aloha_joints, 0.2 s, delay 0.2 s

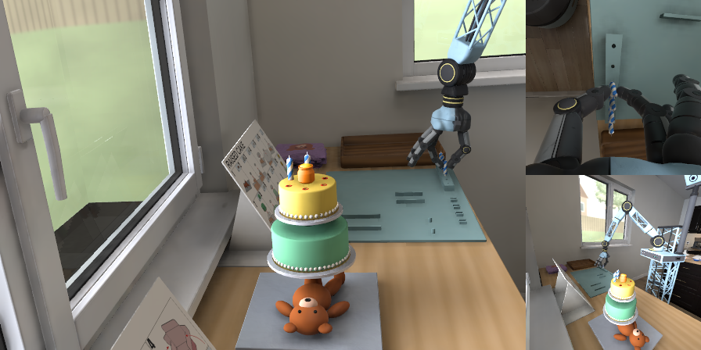R joints 29 43 5 114 1 20 -48, 624 -243 853, 9 3 -100, 93 35 9, 7, tips 0 -16 176, 30 105 171, 0 14 178, -30 105 172. Torso joints 557. Camera 235 1447 1398, 51 -81 -31, -86 -51 -9
[0.506, 0.749, 0.085, 1.981, 0.024, 0.348, -0.830, 0.04, 0.000, -0.016, 0.176, 0.030, 0.105, 0.171, 0.000, 0.014, 0.178, -0.030, 0.105, 0.172, 0.557]

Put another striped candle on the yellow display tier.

[0.476, 0.668, 0.101, 2.010, 0.013, 0.402, -0.850, 0.00, 0.000, -0.008, 0.173, 0.030, 0.096, 0.176, 0.000, 0.002, 0.173, -0.030, 0.096, 0.176, 0.556]
